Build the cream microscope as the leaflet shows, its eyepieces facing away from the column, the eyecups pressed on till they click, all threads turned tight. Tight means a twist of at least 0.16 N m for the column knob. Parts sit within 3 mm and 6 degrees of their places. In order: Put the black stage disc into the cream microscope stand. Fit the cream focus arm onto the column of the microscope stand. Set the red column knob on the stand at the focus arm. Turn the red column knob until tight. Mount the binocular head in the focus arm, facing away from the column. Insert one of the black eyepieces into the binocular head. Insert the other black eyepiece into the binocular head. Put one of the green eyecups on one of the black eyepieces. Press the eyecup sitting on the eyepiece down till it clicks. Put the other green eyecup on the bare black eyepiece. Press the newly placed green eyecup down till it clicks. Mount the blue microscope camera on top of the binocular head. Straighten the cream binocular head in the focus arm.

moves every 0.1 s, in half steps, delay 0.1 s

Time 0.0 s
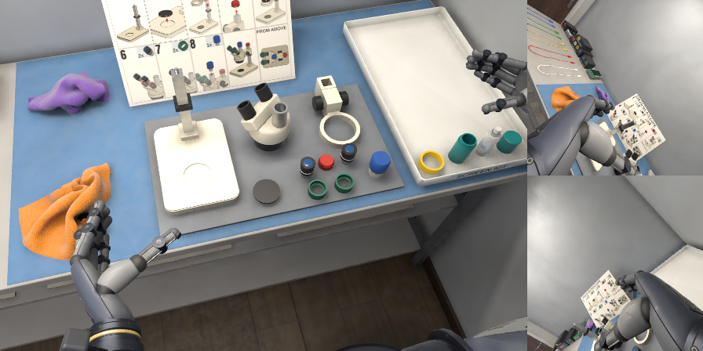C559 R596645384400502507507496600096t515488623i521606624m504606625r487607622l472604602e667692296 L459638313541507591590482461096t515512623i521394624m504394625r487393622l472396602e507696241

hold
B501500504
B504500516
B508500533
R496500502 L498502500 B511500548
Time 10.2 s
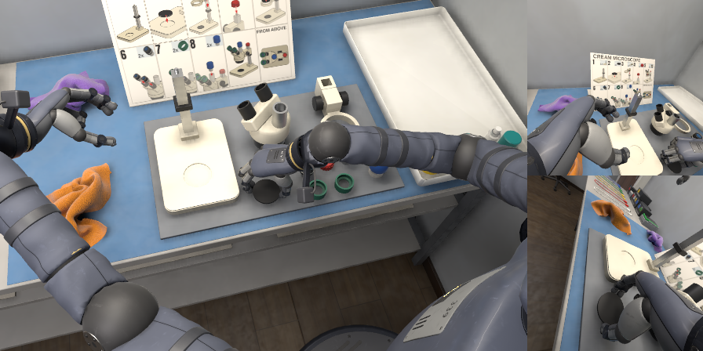C559 R505713368500600501403500525055t515511624i523582626m507581626r490540566l479539560e604688374 L435658369573567515520500402056t515488624i524418625m507418625r490460566l479461559e456651285

Rt499500500i500500499m500499500
Rt500506499i500498499m500497499r500500499l500500498
Rt501511500i500497500m500494499r500500497l501500497
R500498500t501510499i500496500
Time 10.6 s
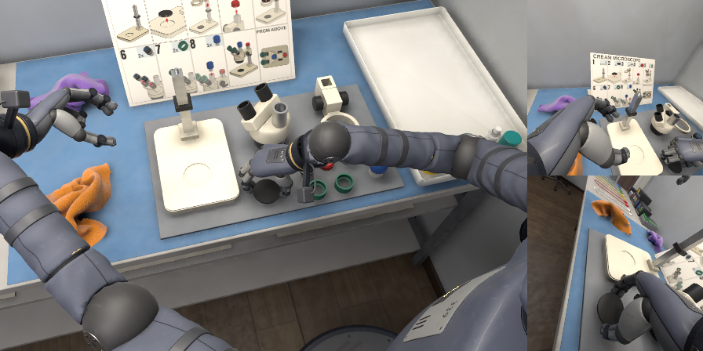C559 R505713368500600501403500525054t515512624i524581625m506581625r490540565l479539558e604688374 L435658369573567515520500402056t515488624i524418625m507418625r490460566l479461559e456651285

R500492500t501510499i500494500m500493499r500500497l501501497
R496480500t500510499r500500497
R490470501r500500497l500500498
R469464507500498500500r500500497l500500498
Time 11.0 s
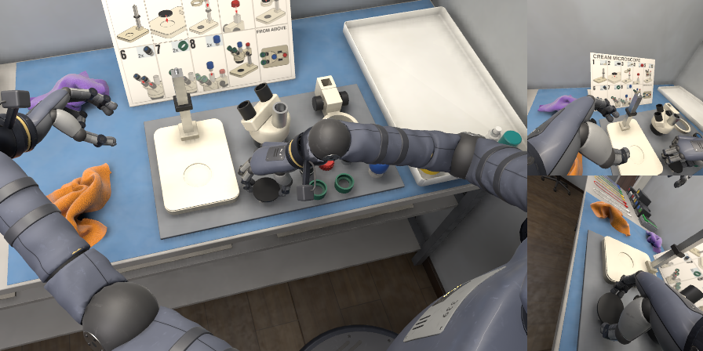C559 R504709368500600501403500525053t515512624i524580625m507580625r490540561l479540555e602687374 L435658369573567515520500402056t515488624i524418625m507418625r490460566l479461559e456651285

R446466512500496500500
R424472516500494500500r500501497l500501498
R405480520500492500500
R399486521500492500500l500501498
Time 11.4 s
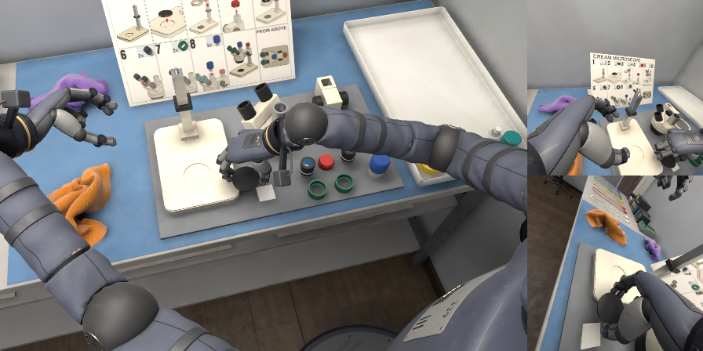C559 R488703372500600500402500521053t515512624i524580625m507580625r490541558l479541553e587681375 L435658369573567515520500402056t515488624i524418625m507418625r490460566l479461559e456652285

R401490522500492500500r500501499l500501498
R416498517500494502500
R436510513500496502500
R461518510t501511499r499501499
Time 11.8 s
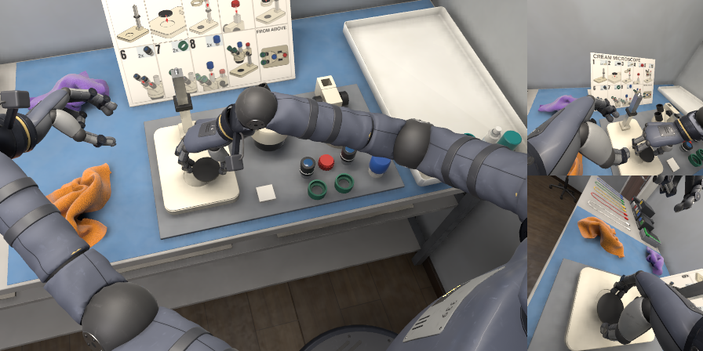C559 R470703376501600499401501516053t515512624i524580625m507580625r490541557l478542551e571674371 L435658369573567515520500402056t515488624i524418625m507418625r490460566l479461559e456652285

R483520506
R496514502502500502500
hold
hold
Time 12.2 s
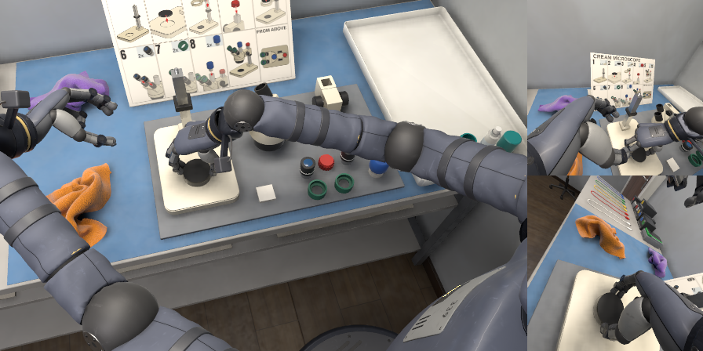C559 R467706376500600500401500516053t516512624i524580625m507580625r490542556l478542551e569675370 L435658369573567515520500402056t515488624i524418625m507418625r490460566l479461559e456652285

R500502500
R500506502
R500508502
R500508500
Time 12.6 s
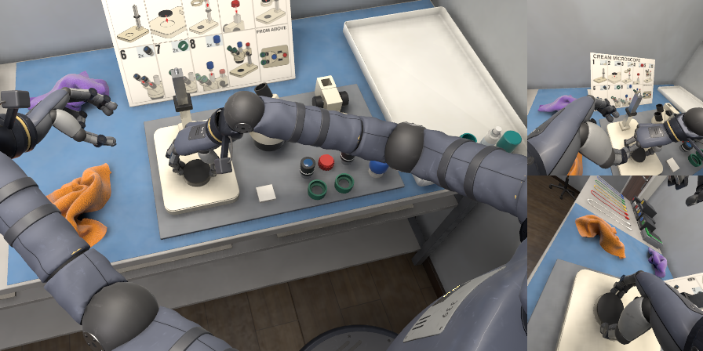C559 R467707377500600500401500516053t516512624i524580625m507580625r490542556l478542551e569675370 L435658369573567515520500402056t515488624i524418625m507418625r490460566l479461559e456651285

R500506498
R500504500
R500502500
hold
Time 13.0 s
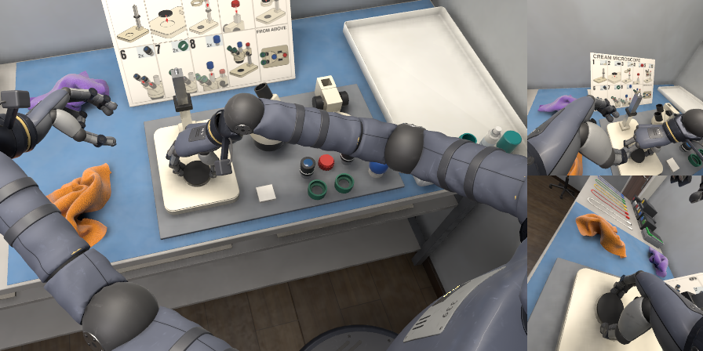C559 R467708377500600500401500516053t516512624i524580625m507580625r490542556l478542551e569675370 L435658369573567515520500402056t515488624i524418625m507418625r490460566l479461559e456651285

hold
Rt500508499i499497499m500495499r500501500
Rt500503500i500499500m500498500
Rt500499500i500501500m500501500r500499500
Rt500498500i500502500m500502500r500499500
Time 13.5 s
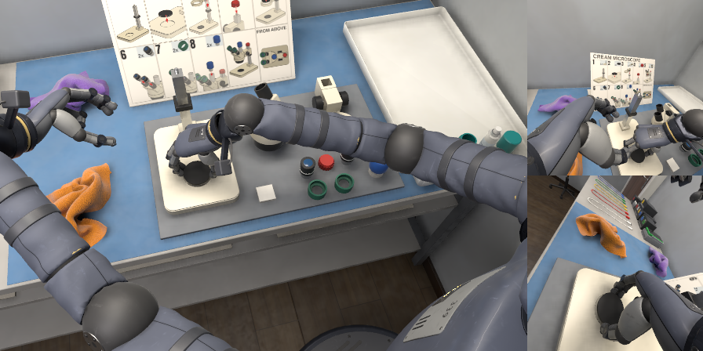C559 R467708377500600500401500516054t515511624i524580625m507580626r490543556l478542551e569675370 L435658369573567515520500402056t515488624i524418625m507418625r490460566l479461559e456652285

Rt500497500i500503500m500504500
Rt500496500i500504500m500504500
Ri500505500m500505500r500500503l500498504
Ri500504500r500499504l500499503
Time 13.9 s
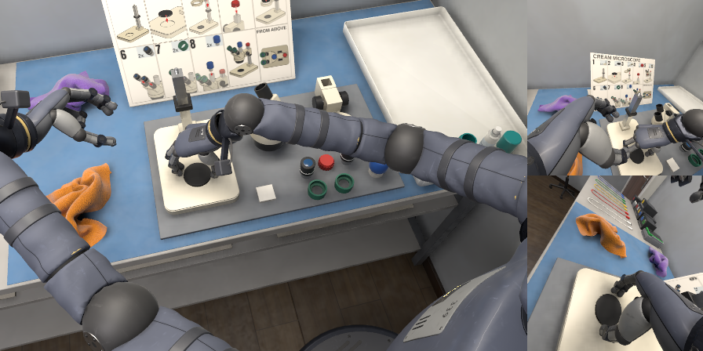C559 R467708377500600500401500516062t515507624i524584625m507585626r490542557l478542551e569675370 L435658369573567515520500402056t515488624i524418625m507418625r490460566l479461559e456651285

Rr500499507l501498506
hold
Rr500500504l500500503
R502492500r500500502l500500502
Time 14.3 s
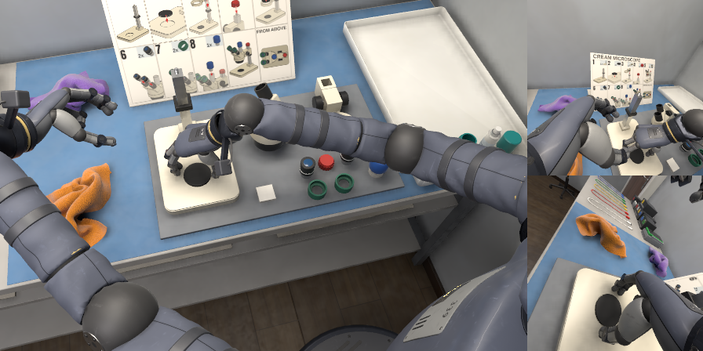C559 R467708377500600500401500516066t515506624i524587625m507587625r490540564l479539557e569675370 L435658369573567515520500402056t515488624i524418625m507418625r490460566l479461559e456651285

R502484500r500500502l500500502
R500478500
R500480500
R500486500
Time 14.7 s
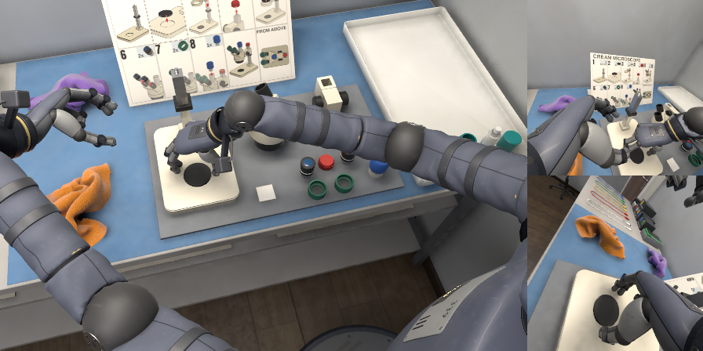C559 R467705377500600500401500516066t515506624i524587625m507587625r490540566l478539559e569674370 L435658369573567515520500402056t515488624i524418625m507418625r490460566l479461559e456651285

R500496500
hold
hold
R502490500t500496500i500504500m500504500 L500500500500494500500
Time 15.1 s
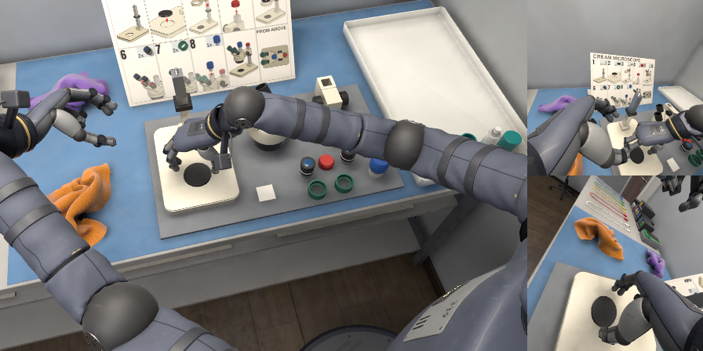C559 R467704377500600500401500516066t515506624i524587625m507587625r490541566l478539559e569674370 L435658369573567515520500402056t515488624i524418625m507418625r490460566l479461559e456651285

R504478500t500488500i500512500m500512500 L500500498500488502500
R517462506498504504500t500487500i500513500m500513500 L500500496500478500500
R537450512493510505500 L502500496500470500500
R562444521489518509500 L504500496500466500500
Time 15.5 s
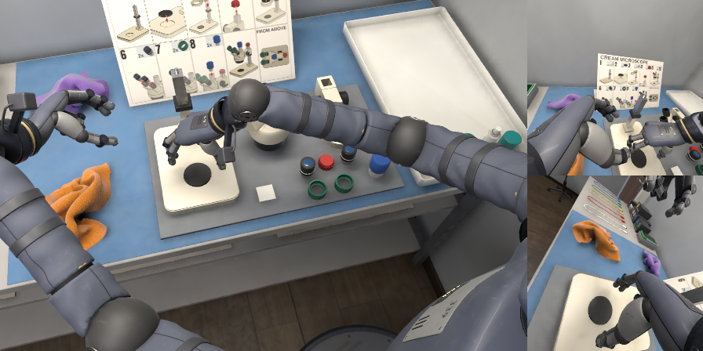C559 R471696378498600498402498519092t515493624i524601625m507600626r490541566l478539559e572673373 L435659369570567526535500406056t515488624i524418625m507418625r490460566l479461559e456660280

R582444527487522513500 L504498496500468500500
R593444530485524512500 L504498496500476500500
R595444530483526512500 L504498498502484500500
R595446532482528514500e586510523
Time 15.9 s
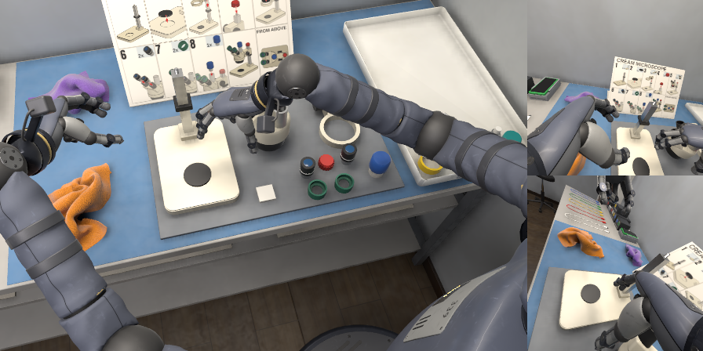C559 R490684384486598489408492537094t515492624i524601625m507601626r490541566l478539559e589677379 L436658369563567539552500414056t515488624i524418625m507418625r490460566l479461559e457668274

R593452534482528514500 L500500500500498498500
R590466540482526514500 L500500500
R585484549482526514500 L500500500500500500500
R576504558482528514500
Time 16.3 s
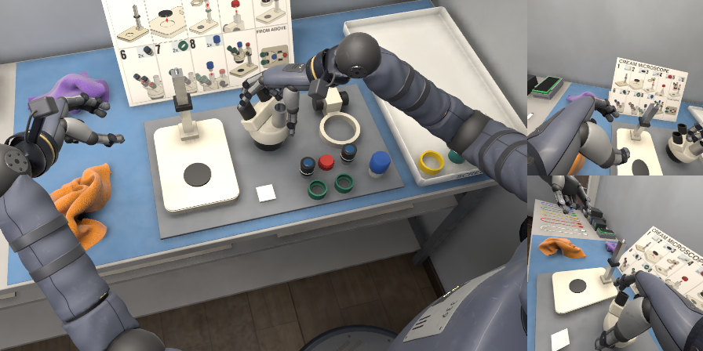C559 R509676392472594481419487557094t515492624i524601625m507601626r490541566l478539559e608680381 L435658369563566539553500415056t515488624i524418625m507418625r490460566l479461559e457669274

R572518564480530514500
R569526568480530516500
R569528570482530516500
R569528568482530516500
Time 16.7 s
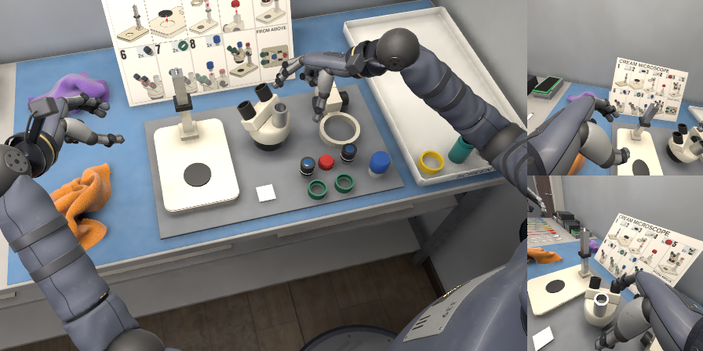C559 R524681406456587476435488575094t515492624i524601625m507601626r490541566l478539559e626685376 L435658369563567539553500415056t515488624i524418625m507418625r490460566l479461559e457669274

R569528566482530516500
R569528568482530516500
R569528568482532514500
R567528566482530514500
